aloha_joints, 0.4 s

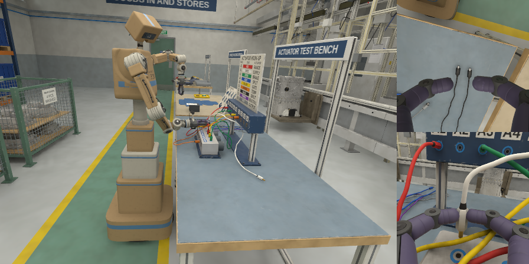R joints 25 17 -92 68 67 -10 131, 498 -126 135, 98 21 3, 21 -98 5, 7, tips 0 -12 130, 0 11 131. L joints 114 61 -111 127 -82 9 82, 302 361 240, 0 -1 -100, -29 96 -1, 22, tips 0 19 130, 0 -19 131. Torso joints 597. Base. Camera 259 -1589 550, 11 94 -32, 99 -9 5
[1.982, 1.059, -1.939, 2.220, -1.440, 0.149, 1.433, 0.17, 0.000, 0.019, 0.130, 0.000, -0.019, 0.131, 0.445, 0.292, -1.599, 1.193, 1.174, -0.180, 2.279, 0.06, 0.000, -0.012, 0.130, 0.000, 0.011, 0.131, 0.597, 0.000, 0.000, 0.000]

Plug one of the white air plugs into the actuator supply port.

[1.982, 1.060, -1.939, 2.219, -1.440, 0.149, 1.432, 0.17, 0.000, 0.020, 0.130, 0.000, -0.020, 0.131, 0.415, 0.299, -1.608, 1.221, 1.204, -0.168, 2.252, 0.00, 0.000, -0.003, 0.125, 0.000, -0.004, 0.122, 0.597, 0.000, 0.000, 0.000]
